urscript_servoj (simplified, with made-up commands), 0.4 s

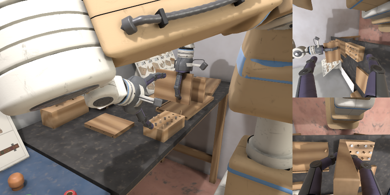R joints 98 17 -109 109 -66 1 93, 338 -115 124, -1 11 -99, 4 99 11, 8, tips 0 -12 145, 0 14 146. L joints 68 66 -94 120 -22 24 51, 301 131 193, -1 -91 -42, 0 42 -91, 126, tips 0 75 146, 0 -73 147. Torso joints 529. Base. Camera -10 644 430, 52 -77 -36, -83 -56 0
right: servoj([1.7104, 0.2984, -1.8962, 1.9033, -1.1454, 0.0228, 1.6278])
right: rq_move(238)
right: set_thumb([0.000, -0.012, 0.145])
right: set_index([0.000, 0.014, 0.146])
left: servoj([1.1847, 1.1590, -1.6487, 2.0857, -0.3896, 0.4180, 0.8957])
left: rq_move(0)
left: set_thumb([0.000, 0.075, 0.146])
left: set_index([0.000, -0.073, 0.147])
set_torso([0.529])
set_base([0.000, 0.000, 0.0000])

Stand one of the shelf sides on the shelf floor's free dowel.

right: servoj([1.6578, 0.3371, -1.9941, 1.7823, -1.1580, -0.0096, 1.4693])
right: rq_move(255)
right: set_thumb([0.000, 0.024, 0.119])
right: set_index([0.000, -0.037, 0.103])
left: servoj([1.1847, 1.1602, -1.6487, 2.0866, -0.3897, 0.4183, 0.8950])
set_base([0.000, 0.000, -0.0002])
